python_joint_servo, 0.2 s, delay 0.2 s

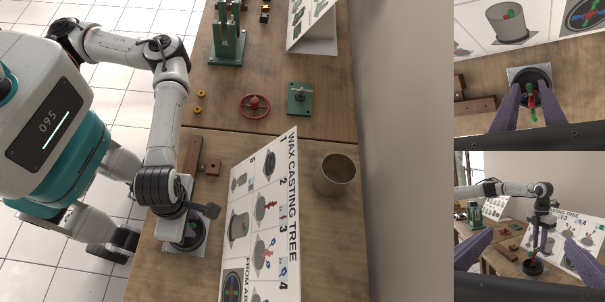R joints -10 30 80 137 -44 94 -17, 246 -292 295, 59 80 -7, 80 -59 -7, 128. L joints 101 -4 -90 68 -83 93 82, 474 -79 112, 6 2 -100, 16 -99 -1, 32. Torso joints 248. Base. Camera 629 -199 794, -17 43 -88, 95 30 -4
right.servo_j([-0.177, 0.528, 1.405, 2.384, -0.774, 1.646, -0.299])
right.gripper.move(0.128)
left.servo_j([1.760, -0.078, -1.573, 1.192, -1.451, 1.623, 1.432])
left.gripper.move(0.032)
torso.move(0.248)
base.move(0.000, 0.000, 0.000)

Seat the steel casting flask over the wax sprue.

left.servo_j([1.787, -0.080, -1.554, 1.182, -1.433, 1.649, 1.429])
